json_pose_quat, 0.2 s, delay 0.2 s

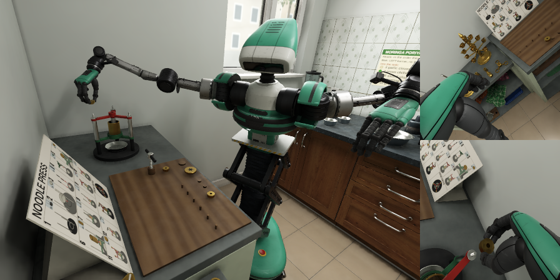R 517 -649 300, 0 1 -100, 96 27 1, 22, tips 15 29 124, 24 66 125, 6 65 125, -10 43 56, -22 42 50. L 322 411 321, 1 0 -100, -87 50 -1, 96, tips 15 12 123, 21 -106 124, 4 -106 125, -13 -107 122, -28 -104 102. Base. Camera 1003 339 539, -77 -51 -39, -57 82 5
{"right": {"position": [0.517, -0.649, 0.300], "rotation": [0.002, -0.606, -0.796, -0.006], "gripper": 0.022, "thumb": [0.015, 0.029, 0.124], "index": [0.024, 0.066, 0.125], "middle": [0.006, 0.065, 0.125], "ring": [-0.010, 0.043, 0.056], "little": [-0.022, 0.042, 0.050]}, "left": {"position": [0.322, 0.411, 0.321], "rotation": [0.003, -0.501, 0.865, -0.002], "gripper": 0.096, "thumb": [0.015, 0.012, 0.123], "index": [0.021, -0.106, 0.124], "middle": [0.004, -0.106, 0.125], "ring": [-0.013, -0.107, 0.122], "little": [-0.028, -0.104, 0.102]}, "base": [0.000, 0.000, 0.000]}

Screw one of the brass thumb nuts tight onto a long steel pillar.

{"right": {"position": [0.518, -0.654, 0.284], "rotation": [-0.002, -0.608, -0.794, 0.001], "gripper": 0.007, "thumb": [0.015, 0.041, 0.120], "index": [0.023, 0.059, 0.123], "middle": [0.006, 0.060, 0.123]}}
